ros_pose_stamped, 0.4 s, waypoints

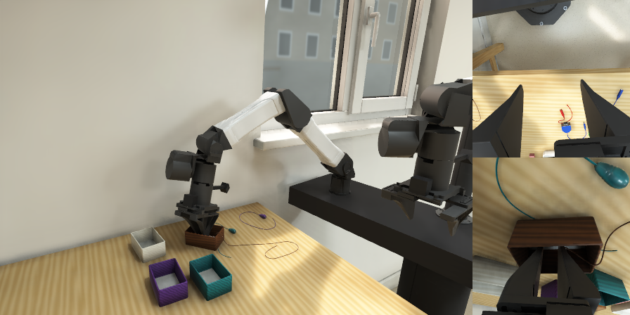R 544 -391 822, 28 12 -95, -37 93 0, 19. L 266 39 961, -2 0 -100, 5 100 0, 75. Camera 912 223 1251, -59 -76 -28, -79 61 1
right_pose: {position: {x: 0.5439, y: -0.3914, z: 0.8224}, orientation: {x: -0.185, y: 0.970, z: 0.031, w: 0.153}}
right_gripper: {position: 0.0192}
left_pose: {position: {x: 0.2662, y: 0.0387, z: 0.9609}, orientation: {x: -0.025, y: -1.000, z: -0.002, w: 0.008}}
left_gripper: {position: 0.0750}

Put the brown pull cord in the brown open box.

right_pose: {position: {x: 0.5438, y: -0.3916, z: 0.8424}, orientation: {x: -0.185, y: 0.970, z: 0.031, w: 0.151}}
right_gripper: {position: 0.0232}
left_pose: {position: {x: 0.2656, y: 0.0382, z: 0.9618}, orientation: {x: -0.024, y: -1.000, z: -0.003, w: 0.009}}
